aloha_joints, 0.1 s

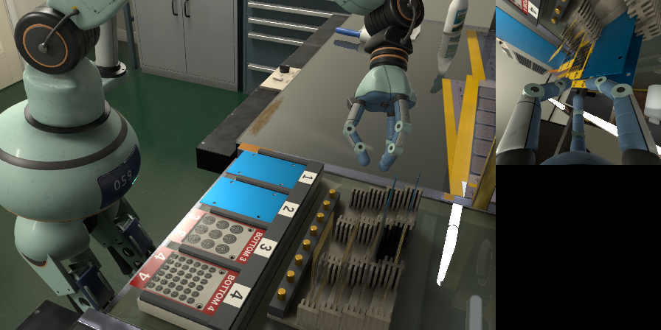R joints -15 39 80 -53 71 31, 585 -26 1017, 12 -72 -68, 98 17 -1, 26, tips 0 -21 147, 18 11 146, -18 10 146. Torso joints 284. Base. Camera 613 -677 1428, -29 77 -57, 93 36 1
[-0.269, 0.686, 1.392, -0.919, 1.241, 0.542, 0.18, 0.000, -0.021, 0.147, 0.018, 0.011, 0.146, -0.018, 0.010, 0.146, 0.284, 0.000, 0.000, 0.000]

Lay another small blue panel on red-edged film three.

[-0.232, 0.714, 1.308, -0.853, 1.201, 0.580, 0.18, 0.000, -0.021, 0.147, 0.018, 0.011, 0.146, -0.018, 0.010, 0.147, 0.284, 0.000, 0.000, 0.000]
